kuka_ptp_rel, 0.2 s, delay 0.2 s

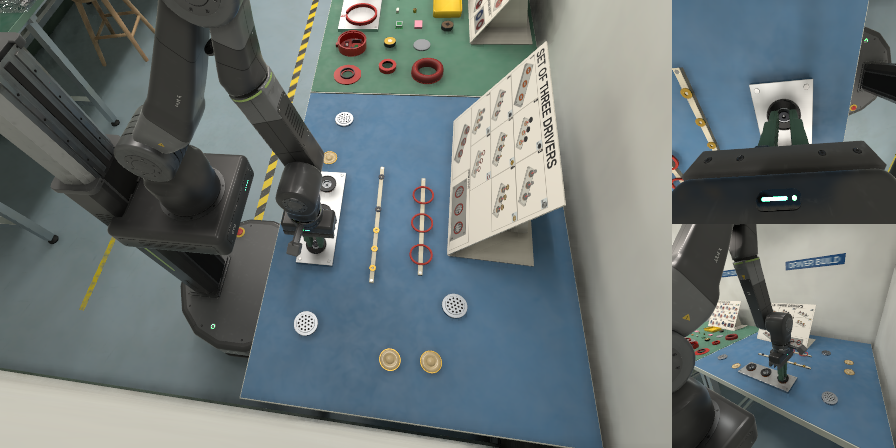R joints 3 44 119 0 17 88, 377 -81 36, 0 0 -100, -100 0 0, 15. Torso joints 493. Base. Camera 551 -449 840, -14 46 -88, 99 13 -9

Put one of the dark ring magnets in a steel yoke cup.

PTP_REL {A1 0.00, A2 0.07, A3 -0.03, A4 0.01, A5 -0.02, A6 -0.02}
GRIP(29.7)
